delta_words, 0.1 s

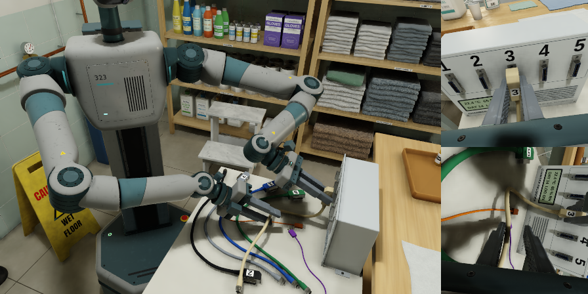R 169 763 685, 87 50 -2, 50 -86 -7, 34. L 331 687 699, 83 45 -33, -37 0 -93, 19. Camera 821, 1 59 81, 100 -1 0

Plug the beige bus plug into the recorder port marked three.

R left 15 up 9 L left 1 away 1 tipaway 0 open 22
